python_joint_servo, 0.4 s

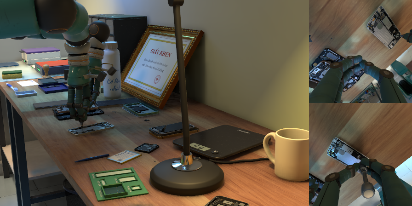R joints 115 52 -90 99 95 -76 -155, 509 -88 58, 0 0 -100, -69 -72 0, 3, tips 0 -9 145, 12 9 146, -12 13 146. L joints 107 35 -73 60 -77 93 -90, 562 49 56, -29 -12 -95, -70 -65 29, 0, tips 0 6 145, 12 -4 146, -12 -3 146. Torso joints 380. Base. Camera 172 -1256 391, 43 87 -25, 90 -45 -2
right.servo_j([2.015, 0.907, -1.566, 1.729, 1.652, -1.320, -2.704])
right.gripper.move(0.003)
right.move_thumb(0.000, -0.009, 0.145)
right.move_index(0.012, 0.009, 0.146)
right.move_middle(-0.012, 0.013, 0.146)
left.servo_j([1.866, 0.614, -1.276, 1.044, -1.347, 1.619, -1.577])
left.gripper.move(0.000)
left.move_thumb(0.000, 0.006, 0.145)
left.move_index(0.012, -0.004, 0.146)
left.move_middle(-0.012, -0.003, 0.146)
torso.move(0.380)
base.move(0.000, 0.000, 0.000)

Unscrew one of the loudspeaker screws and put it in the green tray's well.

right.servo_j([2.027, 0.914, -1.556, 1.732, 1.664, -1.335, -2.672])
right.gripper.move(0.000)
right.move_thumb(0.000, 0.005, 0.139)
right.move_index(0.012, 0.004, 0.144)
right.move_middle(-0.012, -0.004, 0.138)
left.move_thumb(0.000, 0.004, 0.144)
left.move_index(0.012, -0.002, 0.145)
left.move_middle(-0.012, -0.002, 0.146)
